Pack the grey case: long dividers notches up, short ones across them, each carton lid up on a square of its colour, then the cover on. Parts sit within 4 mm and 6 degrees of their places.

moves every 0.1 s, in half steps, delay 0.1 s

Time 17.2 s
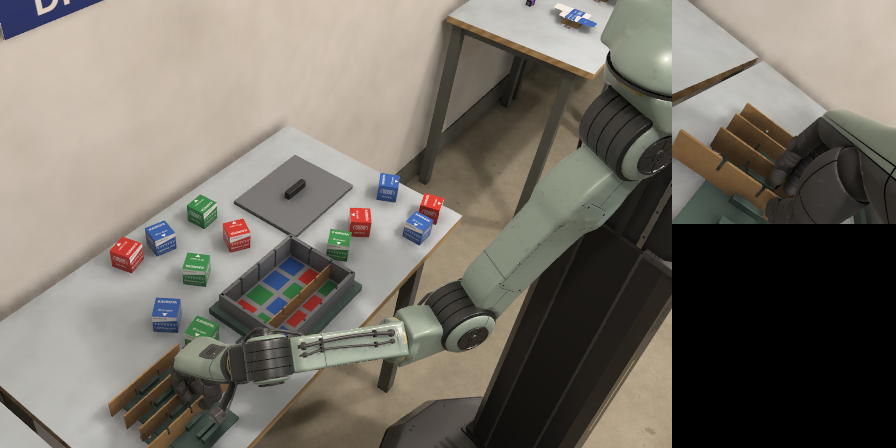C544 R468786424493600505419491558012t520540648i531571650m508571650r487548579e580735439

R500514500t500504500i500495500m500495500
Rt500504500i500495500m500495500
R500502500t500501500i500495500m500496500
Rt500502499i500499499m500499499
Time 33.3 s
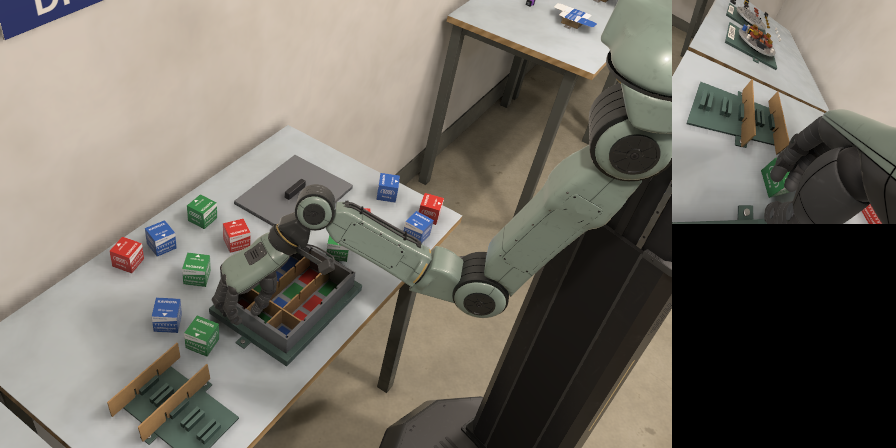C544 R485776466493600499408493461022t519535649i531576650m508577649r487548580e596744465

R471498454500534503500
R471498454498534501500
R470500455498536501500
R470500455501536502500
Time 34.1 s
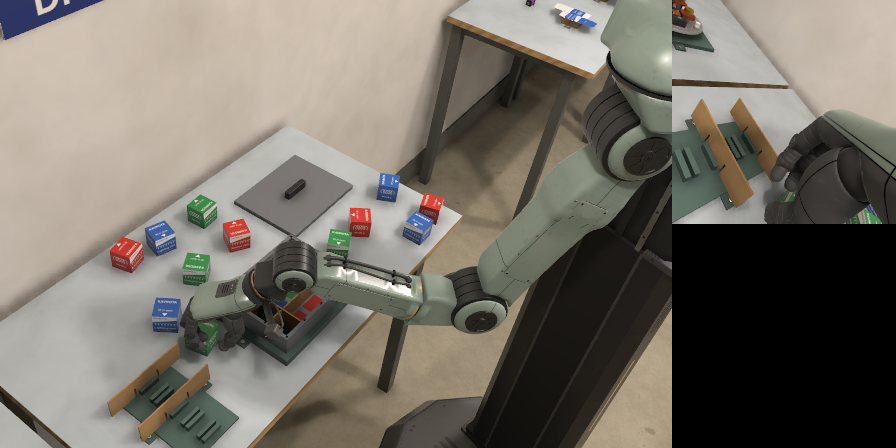C544 R472776446492600502401492514022t519535649i531576650m508577649r487548580e590742454

R471504454500536500500
R470506455500536500500
R469506454500534503500
R468512449500530503500
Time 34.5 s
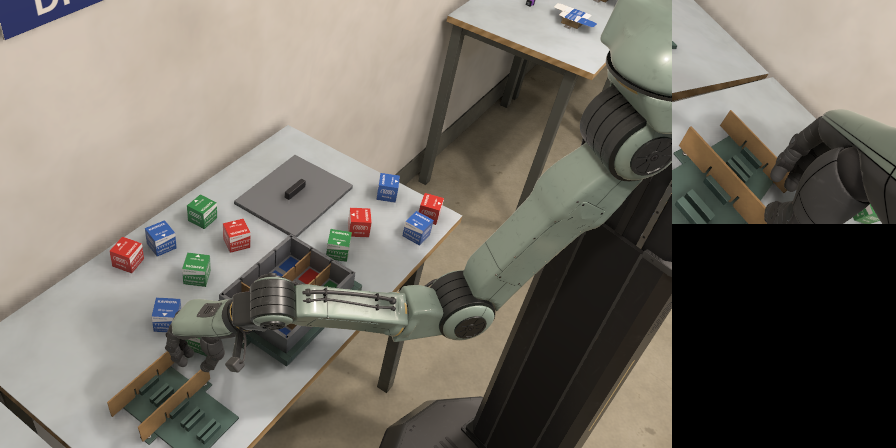C544 R465777437493600504409492541022t519535649i531576650m508577649r487548580e581737446

R468518449500526500500
R476524463500516500500
R486524481
R495514494
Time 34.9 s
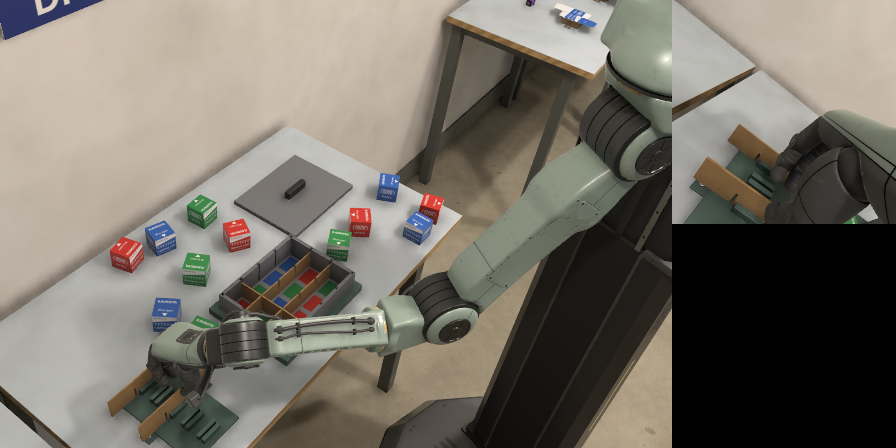C544 R458781427493600506419491558022t519535649i531576650m508577649r487548580e571730438

hold
hold
hold
R498510501t500502500i500498500m500499500
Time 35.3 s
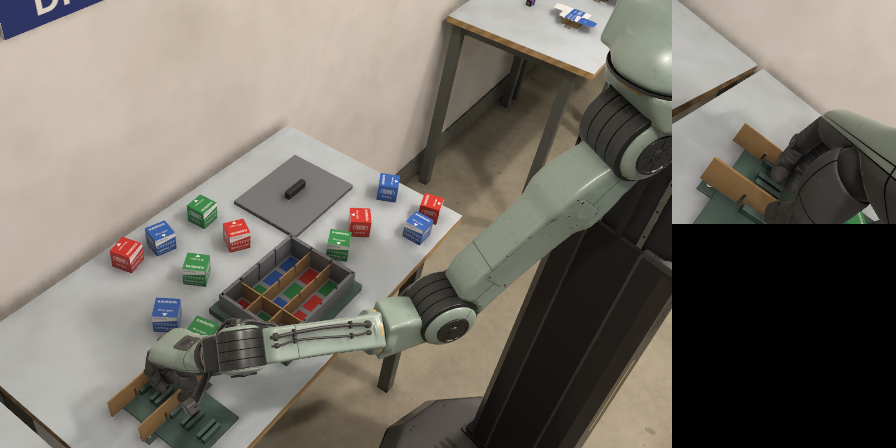C544 R458782426493600505419491558022t519535649i531576650m508577649r487548580e570729437

R495520504t500506500i500495500m500496500
R496526505i500495500
R498524504t500505500i500495500m500496500
R500520500t500505500i500495500m500496500
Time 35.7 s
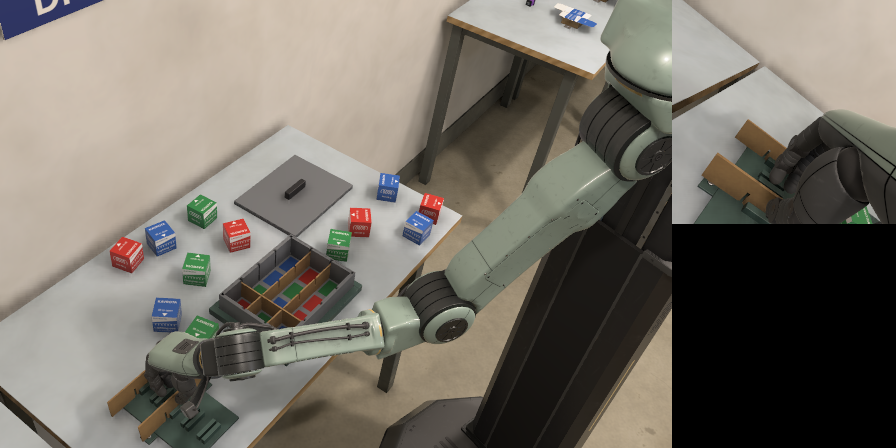C544 R457786426493600505419491557014t519540649i531572650m508574649r487548580e570729438

R500514497t500505500i500495500m500496500
R502508499t500500499i500494500m500496501
Rt500499500i500494500m500496501
Rm500495500
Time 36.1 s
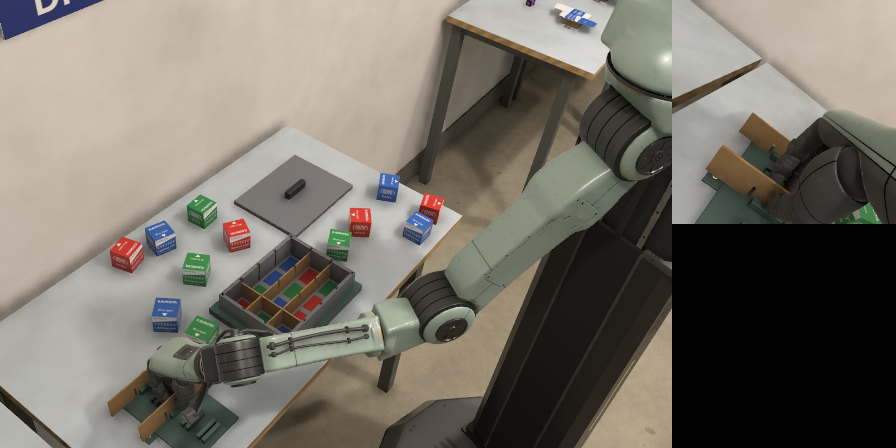C544 R457789426493600505419491557005t519543649i531565650m508568650r487548580e570729438

R498500501i500498499
R500498500t501507498i499497498m500498498r500500499
R500486500t502513496i498495498m500497497r500500497
R500470500t502516495i498493498m499495497r500500496
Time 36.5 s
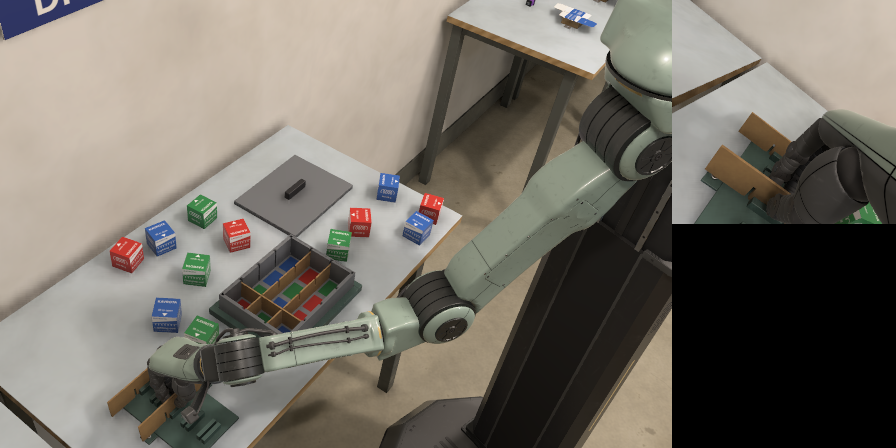C544 R457789427493600505419491558000t519544649i531563650m508564649r487548579e570729438

R505448506500498500500t502514495r500500496
R512436516500492500500i498492497m499495498r500500497
R522440534499480498500m500494498r500500497
R532454548499468498500t502514496r500500497
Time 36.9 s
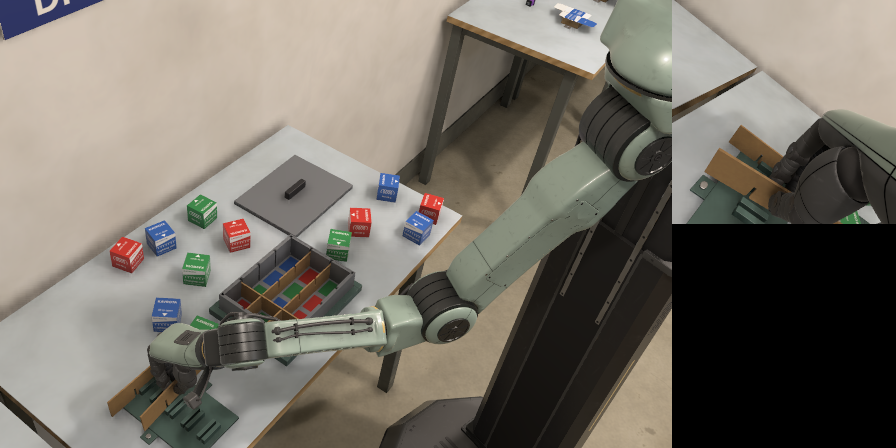C544 R459777429492600505416491554000t519545648i530562650m507563648r487548574e574732441

R537468555499464498500r500501497
R539480553499462498500r500501497
R536486553497462500500
R536490553498464501500t502514495r500501498
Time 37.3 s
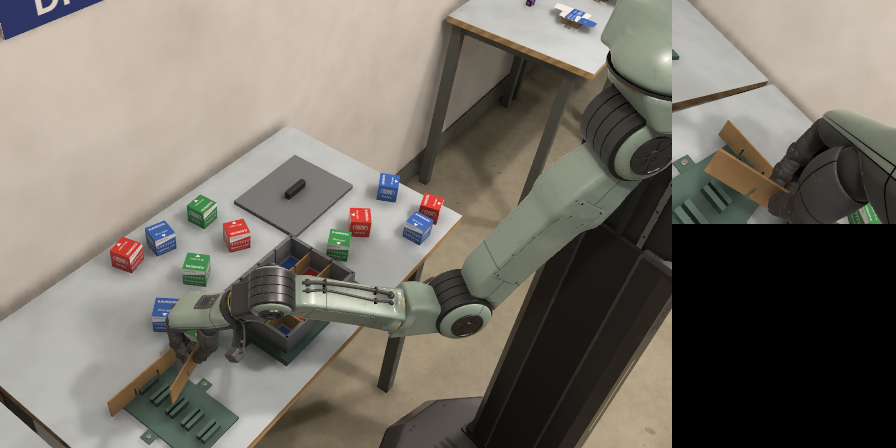C544 R467771440492600502404492529000t519545649i530562650m508563649r487549570e585740451

R536492553500464500500
R536494553499462498500
R536496553499462498500r499502499
R536498553499464498500
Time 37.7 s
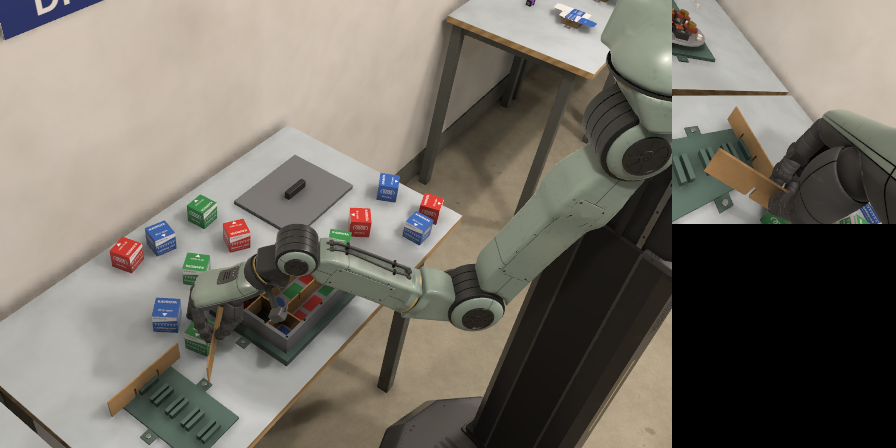C544 R475769452492600499400492500000t519545648i530562650m508563649r487550569e592743458

R536500553497464500500
R536500553499462498500
R536500553499462498500
R534500554499464498500
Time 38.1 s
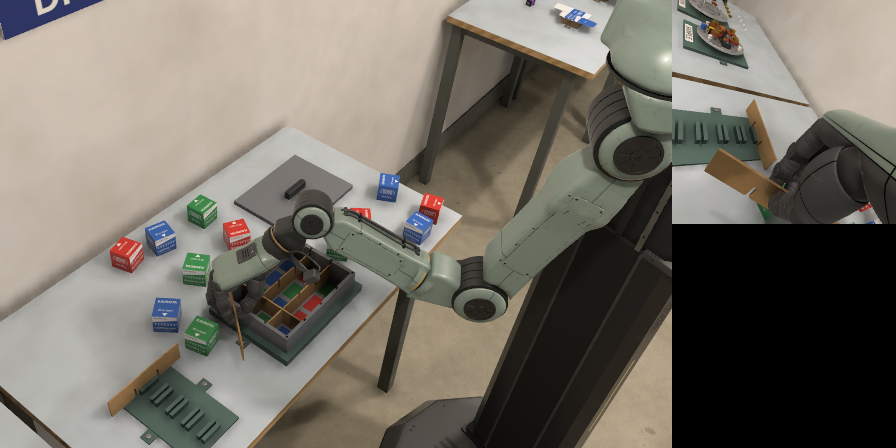C544 R483769463493600496404492472000t519545648i530561650m508563649r486552568e594743465

R534502554499464498500
R536502553499462498500
R536502553499462498500
R534500554499464498500
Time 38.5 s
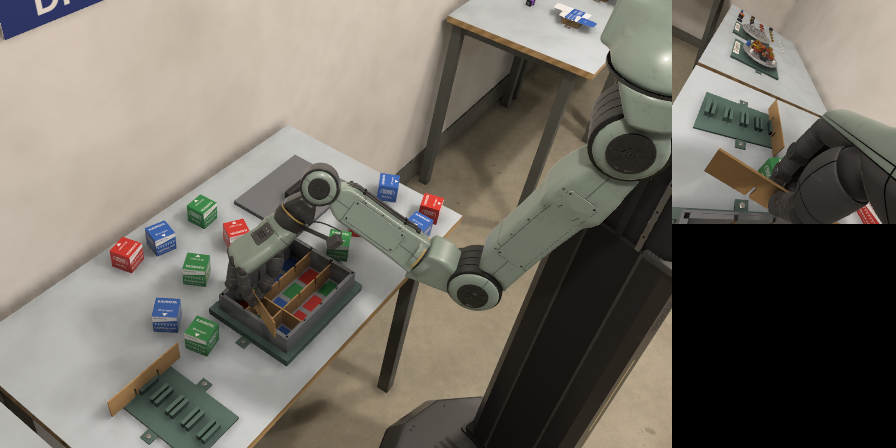C544 R490769473494600493414491449000t519545648i530561650m508563649r486552568e594743470

R534502554498464497500
R537504555499464496500
R541504559500468497500
R542506561499474498500
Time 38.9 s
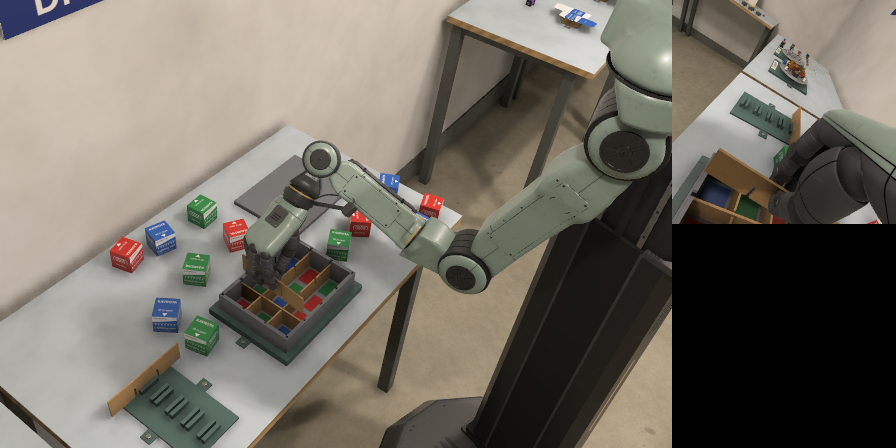C544 R499769485497600491431491428000t519545648i530561650m508563649r486552568e590740478

R534508550500484497500
R522508534t501514495i499494498m499494497
R511506515500498497500
R502504503
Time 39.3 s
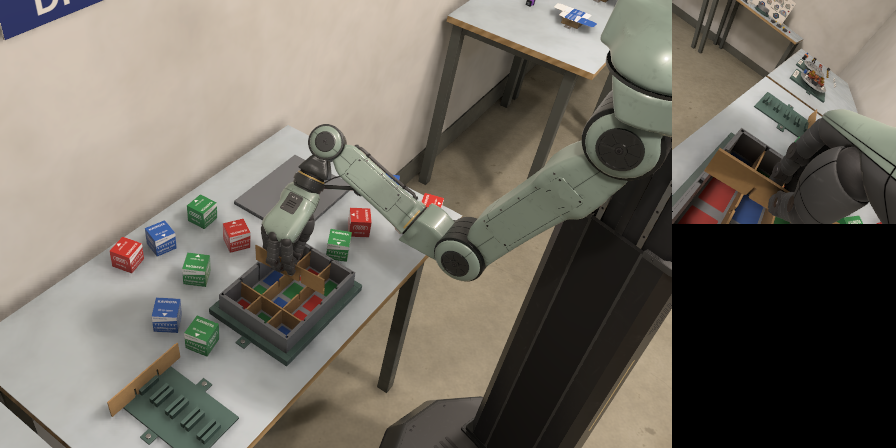C544 R506771496499599490441491419000t519545648i530562650m508563649r486552568e590738483

hold
R500500500
R500500500500502500500
R500502500496506501500
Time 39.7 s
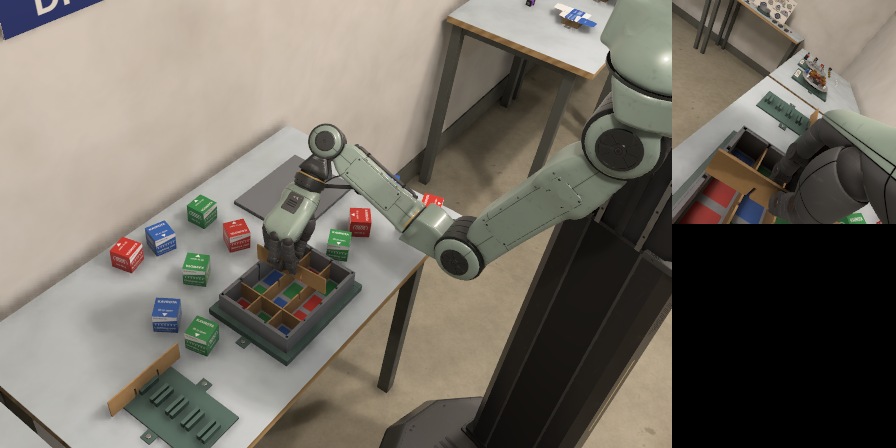C544 R506771497499599490442491419000t519545648i530562650m507563649r486552568e590738483

R500506500490510503500
R500514500492508503500
R500520500
R499520498
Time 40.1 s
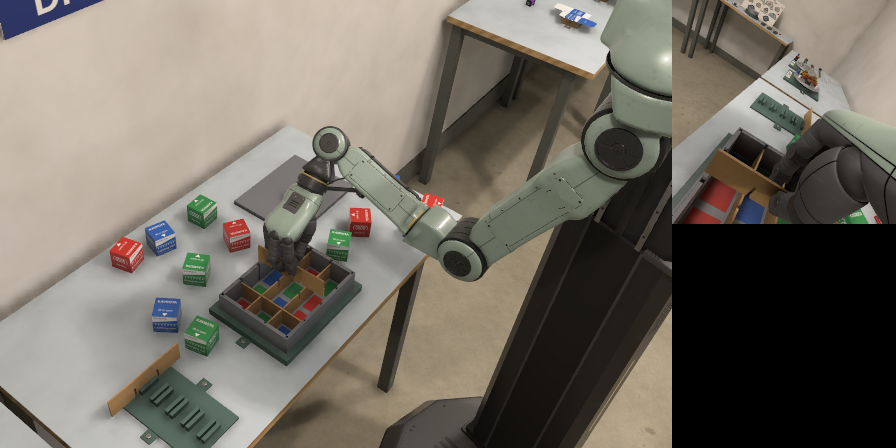C544 R506773496497599485438487423000t519545648i530562650m507563649r486552568e591739483

R500516500
R498512501
R497508502
R498508501
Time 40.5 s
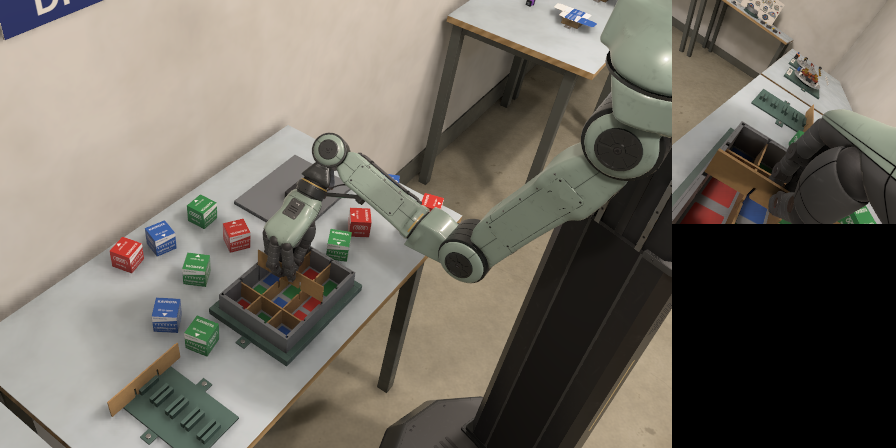C544 R506777496497599485438487423000t519545648i530562650m507563649r486552568e592739483

R500510500501500502500
R503512498504500505500
R505514496505500506500
R505514496
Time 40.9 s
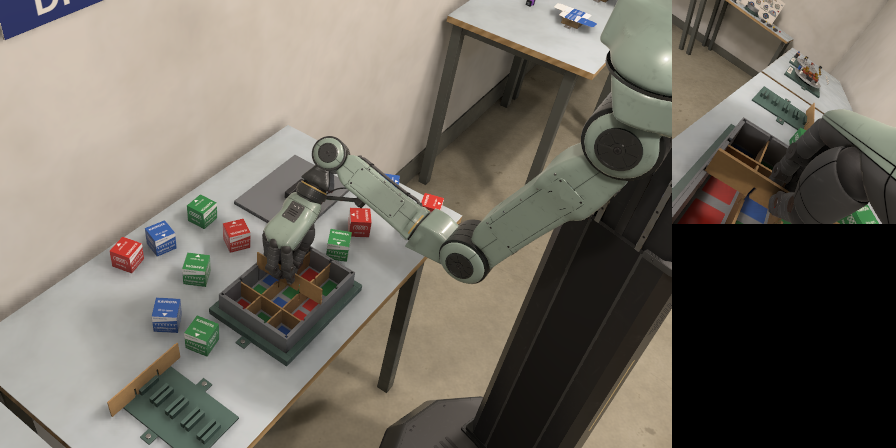C544 R506779496495599487438486423000t519545648i531562650m507563649r486552568e594740482

R502512499501500502500
R500508500501500502500
R500504500
hold
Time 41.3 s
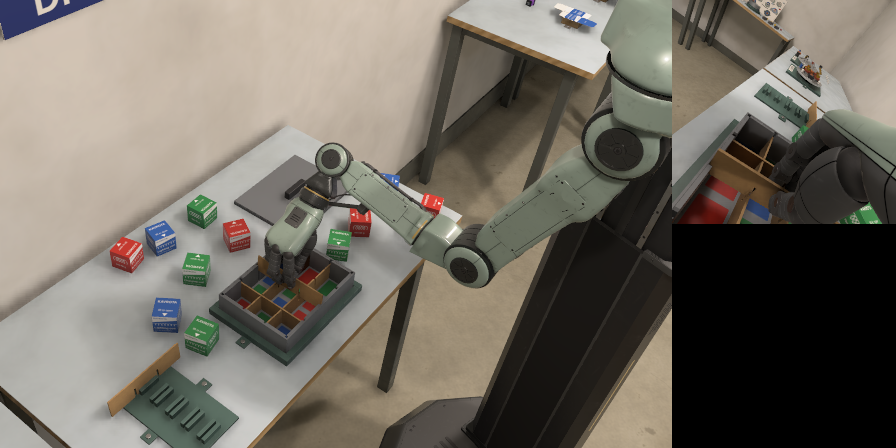C544 R506781496493599488438486423000t519545648i531562650m507563649r486552568e595741481

hold
R500522500t501510497i499495498m500495498
R500544500t500503499i500498499m500498499
R500544500t500499500i500501500m500501500
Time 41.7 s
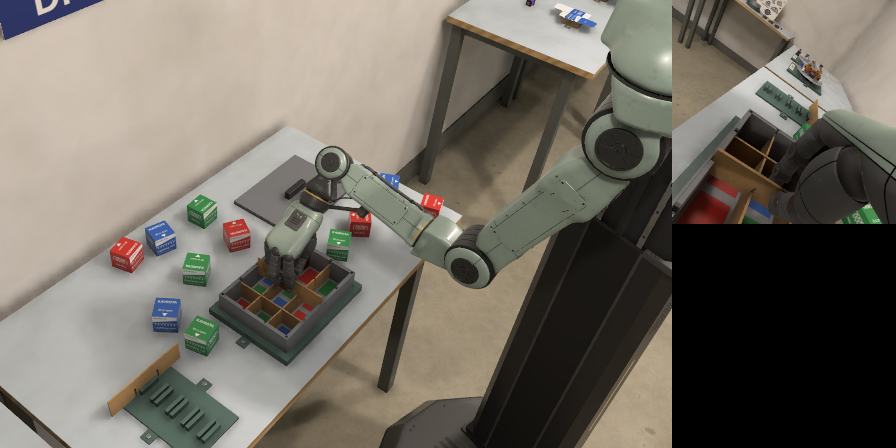C544 R506786496493599488438486423000t519544648i531562650m508563649r486552568e595741481

R500530500
R500516500i500501500m500501500
R500506500t500499500i500501500m500501500
R500502500t500497500i500503500m500503500
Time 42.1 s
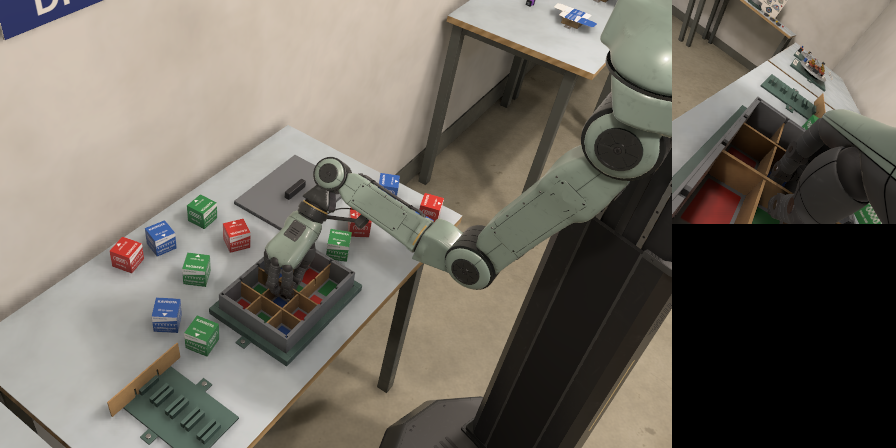C544 R506791496493599488438486423002t519543649i531564650m508565649r486552568e595741481

R500500500t500493500i500508500m500507500r500499503
R500488500t501491500i500514501m500510501r500499506
R500470500t501494500i500510500m500508501r500499506
R496450495500502500500t501499500r501499506
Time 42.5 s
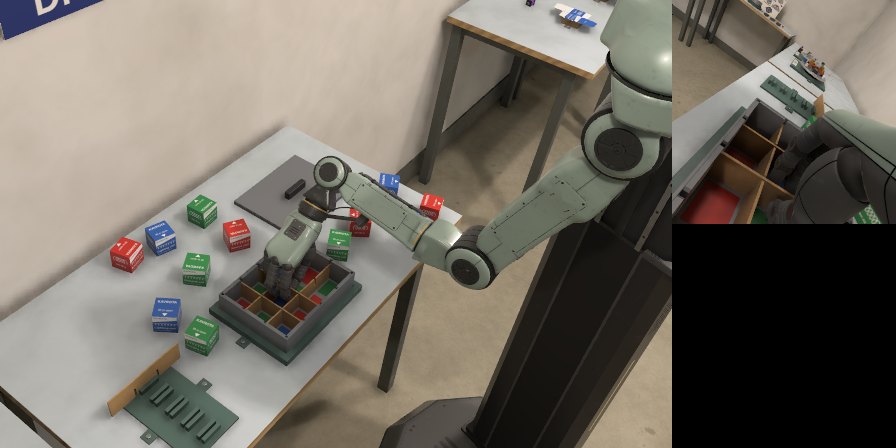C544 R506788496493599488438486423022t519535649i531576651m508575650r486551573e595741481

R489438488500506500500r501498505
R470444472502518499500m500501500r500498504
R454458457500530497500r500499503
R449476450499534498500
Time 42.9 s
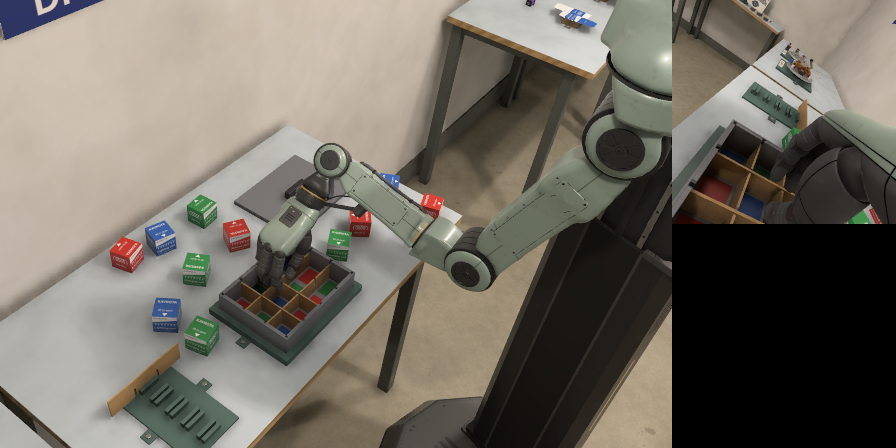C544 R501777492492599490431487429022t520536649i531577650m508576650r486548578e594741479

R450490452500536500500
R451498454500536500500
R451500454500536500500
R451500454501538502500
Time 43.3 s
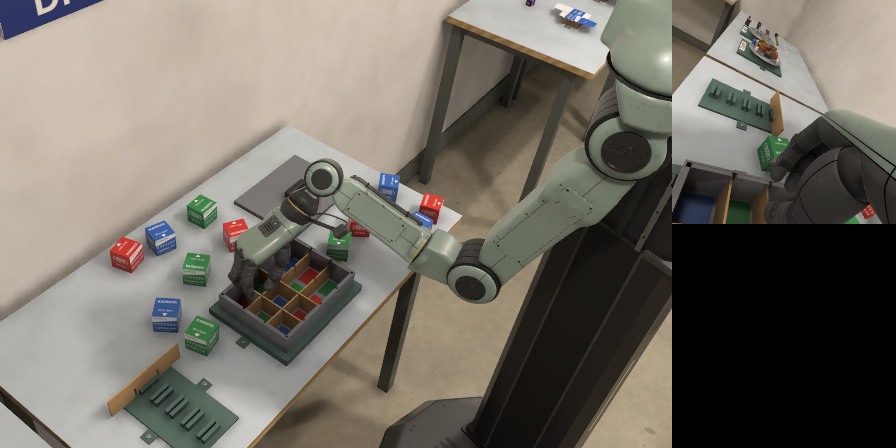C544 R489775480491599492412489454022t520536649i531577650m508577650r487549580e595743471

R451500454503538500500
R451502454503536500500
R451500454501536502500
R451502454500536500500
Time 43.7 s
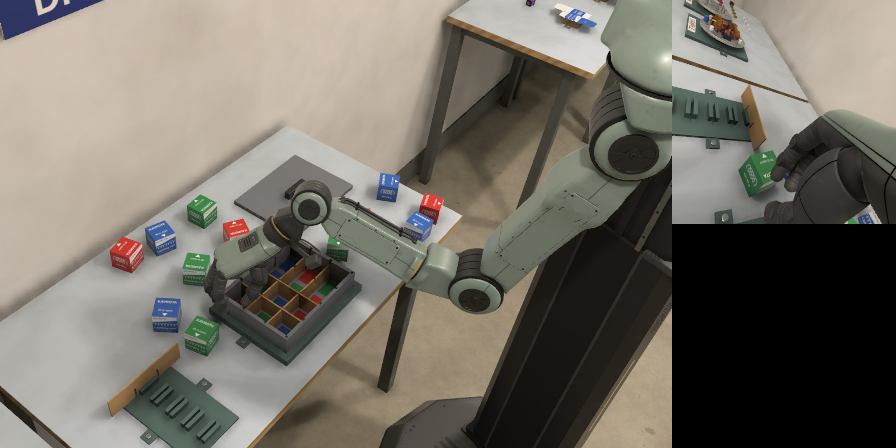C544 R478774470490599496403489480022t520536649i531577650m508577650r487549580e593743465

R451502454502538499500
R450500455503538500500
R451502454503536500500
R451502454500536500500
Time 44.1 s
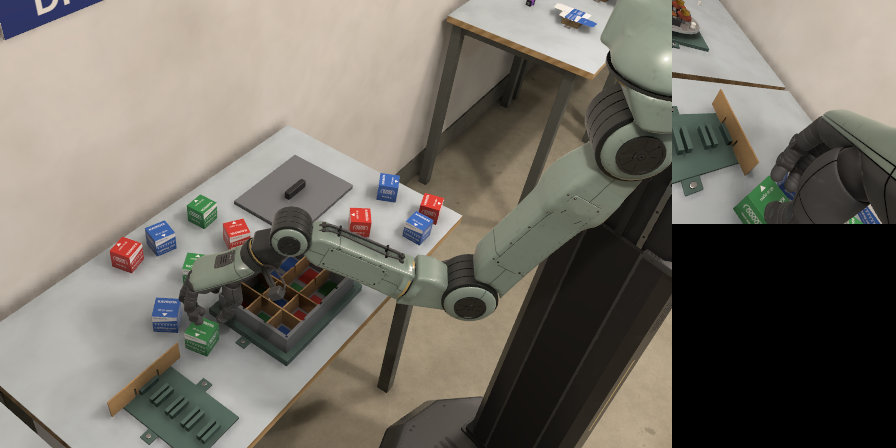C544 R467775460490600499401490508022t520536649i531577650m508577650r487549580e586741459

R451504454500536500500
R450504455503536500500
R450504455503538500500
R450506455502538499500
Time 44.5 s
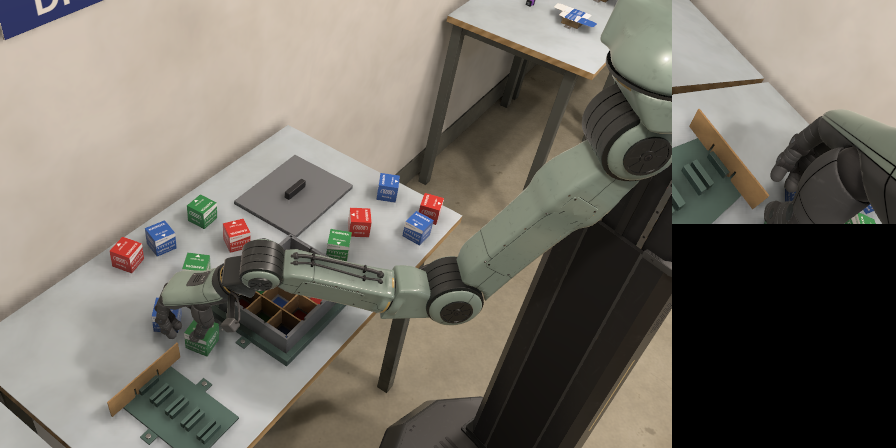C544 R457776452491600502406491532022t520536649i531577650m508577650r487549580e578737454

R451510454502534499500
R454512457502528499500
R456516460500522500500
R463518465500516500500
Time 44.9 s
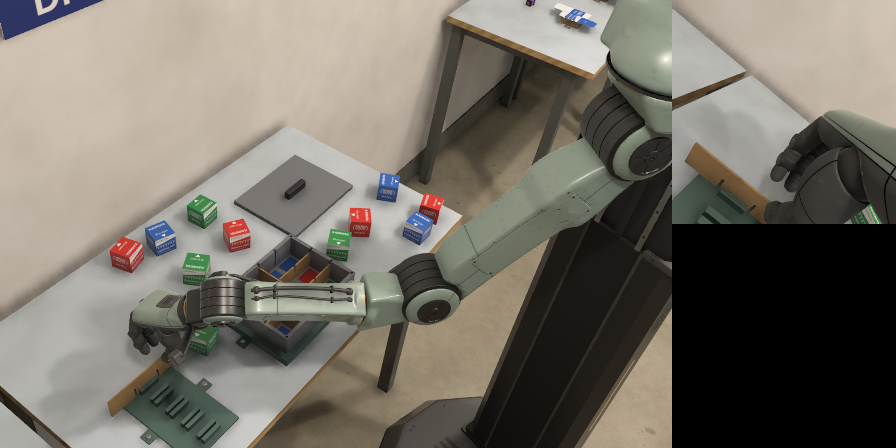C544 R445779441493600505417492555022t520536649i531577650m508577650r487549580e561723443

R476522473
R487520485
hold
hold
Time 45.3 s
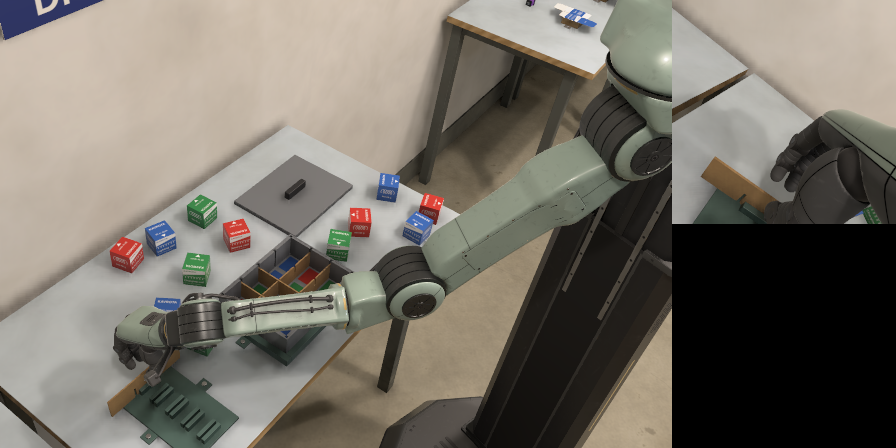C544 R442782437494600505419492558022t520536649i531577650m508577650r487549580e556718440

R500500500
hold
R500500500
R500502500t500502500i500497500m500497500
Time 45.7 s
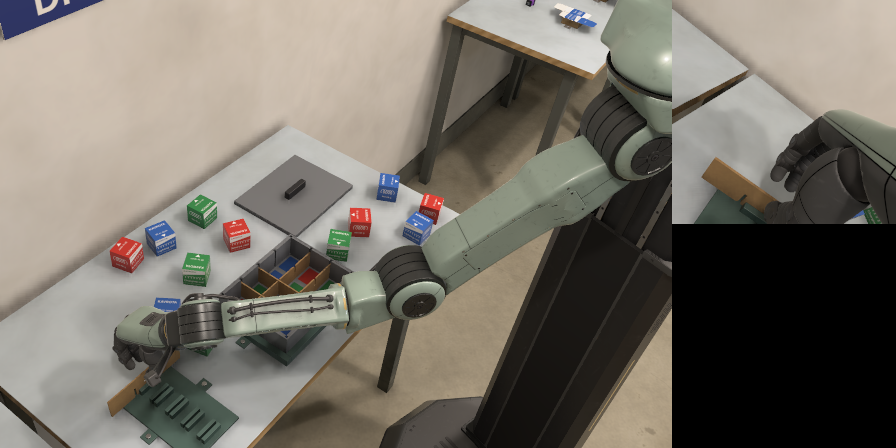C544 R442782437493600505419492558022t520536649i531577650m508577650r487549580e556718440

R500512503t500505500i500495500m500495500
R498520504i500495500m500495500
R497526502t500504500i500494500m500495500
R498526501t500504500i500494500m500495500
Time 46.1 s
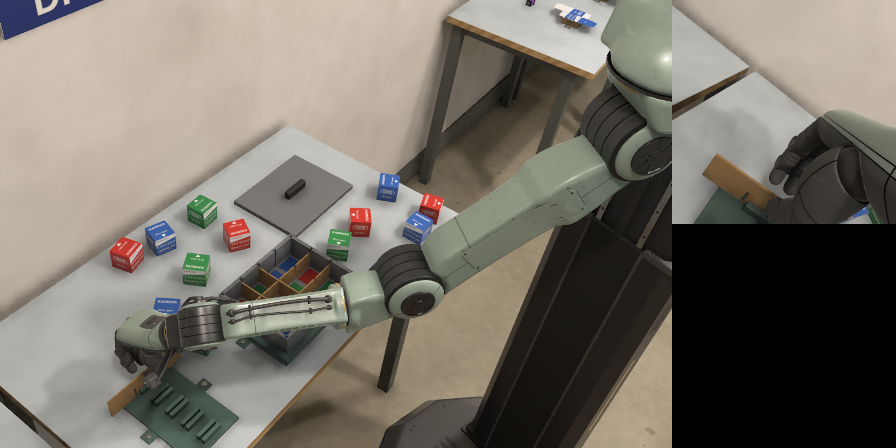C544 R441786438493600505419492558012t520540649i531572650m508572650r487549580e555717441

R500520500t500504500i500494500m500495500
R500512500t500504500i500494500m500495500
Rt500504500i500495500m500495500
Rt500501499i499499499m500499499
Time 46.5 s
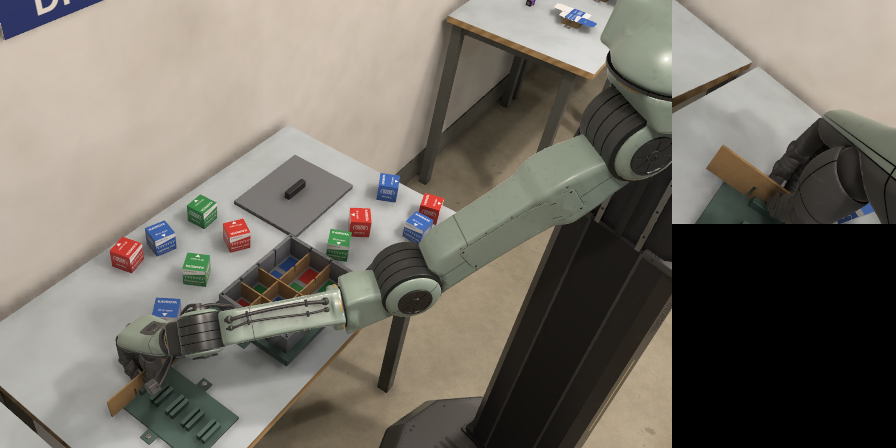C544 R441789438493600505419492558001t520544649i531564651m508564650r487549580e554716440

Rt500506498i499497498m500498498r500500498
Rt501512496i498495497m500496497r500500496
R500494500t501514495i499493497m500495497
R500482500t501514495m500495497r500500496
